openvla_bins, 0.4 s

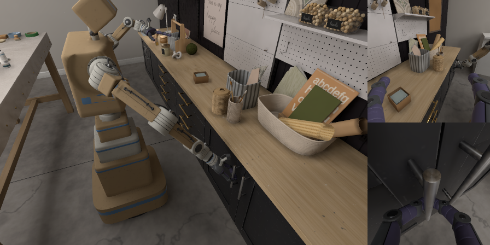R 257 277 1046, 75 61 26, -22 60 -77, 0, tips 0 -8 147, 0 7 148. L -149 -574 1399, 75 51 -42, -65 45 -60, 126, tips 0 75 146, 0 -74 147. Camera 1428, -3 -80 -60

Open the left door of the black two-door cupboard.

119 129 126 130 130 131 0 128 129 126 128 124 126 128 128 128 128 128 128 255 128 128 128 128 128 128
